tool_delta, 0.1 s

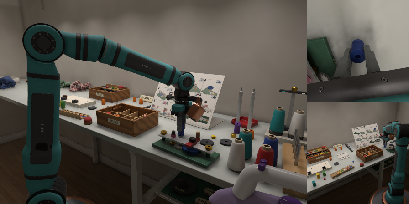R 130 374 907, 0 100 0, 61 0 80, 25. Base. Camera 1220, 0 26 96, 100 1 0

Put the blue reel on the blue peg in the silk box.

R518500458500500500475 B500500500
